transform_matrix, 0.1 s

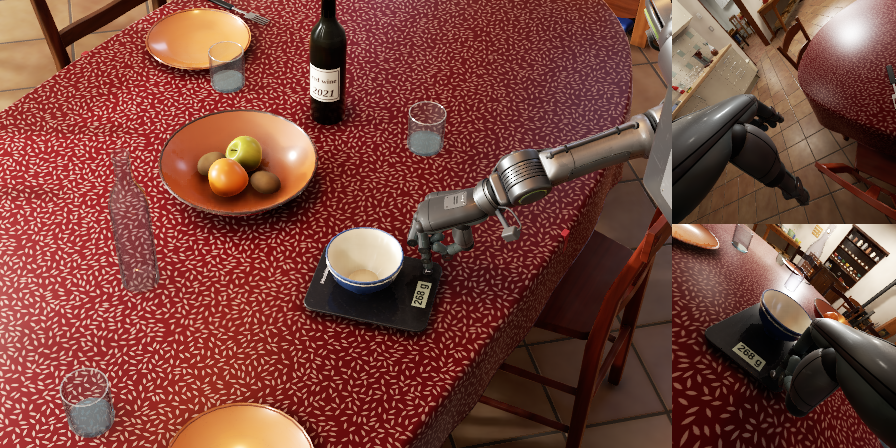R 301 -496 42, 13 -5 -99, 93 -34 14, 0, tips 25 52 96, 20 57 148, 7 52 88, -12 48 78, -26 46 71. L 729 265 263, 0 0 -100, -100 0 0, 114, tips 18 13 147, 25 -124 148, 5 -124 149, -15 -125 145, -33 -123 122. Camera 813 798 1482, -18 -69 -70, -97 24 1
right matrix: 0.343 0.930 0.131 0.301 0.939 -0.339 -0.050 -0.496 -0.002 0.140 -0.990 0.042; gripper: 0.000; thumb: 0.025 0.052 0.096; index: 0.020 0.057 0.148; middle: 0.007 0.052 0.088; ring: -0.012 0.048 0.078; little: -0.026 0.046 0.071
left matrix: 0.000 -1.000 -0.002 0.729 -1.000 0.000 0.002 0.265 -0.002 0.002 -1.000 0.263; gripper: 0.114; thumb: 0.018 0.013 0.147; index: 0.025 -0.124 0.148; middle: 0.005 -0.124 0.149; ring: -0.015 -0.125 0.145; little: -0.033 -0.123 0.122

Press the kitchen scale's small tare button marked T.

right matrix: 0.343 0.930 0.131 0.301 0.939 -0.339 -0.050 -0.496 -0.002 0.140 -0.990 0.037; thumb: 0.025 0.052 0.095; index: 0.021 0.057 0.148; ring: -0.012 0.047 0.079
left matrix: 0.000 -1.000 -0.001 0.729 -1.000 0.000 0.001 0.265 -0.001 0.001 -1.000 0.264
